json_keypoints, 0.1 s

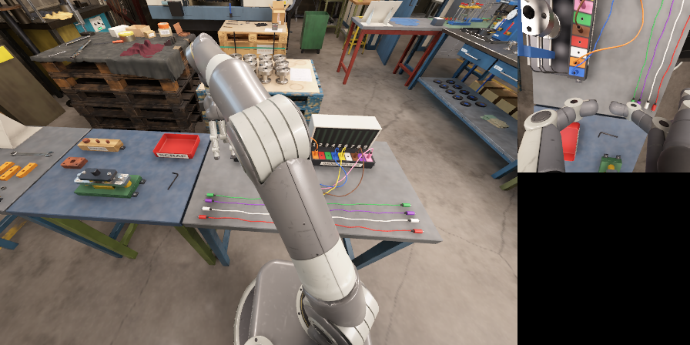R 555 366 220, 0 -9 -100, -98 -20 2, 16, tips 0 -21 158, 30 125 157, 0 19 160, -30 125 157. Base. Camera 16 168 677, 63 9 -77, 14 -99 0
{"arm": {"points": [554.7, 376.5, 339.1, 572.4, 369.6, 219.2, 536.8, 362.3, 219.9], "thumb": [0.0, -20.7, 157.9], "index": [30.3, 124.7, 156.8], "middle": [0.0, 18.9, 159.8], "ring": [-30.3, 124.5, 157.2]}, "base": [0.0, 0.0, 0.000]}

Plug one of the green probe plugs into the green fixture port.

{"arm": {"points": [539.7, 359.9, 334.4, 548.0, 378.5, 214.8, 512.4, 373.0, 216.9], "thumb": [0.0, -21.4, 158.0], "index": [30.3, 124.4, 156.9], "middle": [0.0, 19.1, 160.0], "ring": [-30.3, 124.9, 157.0]}}
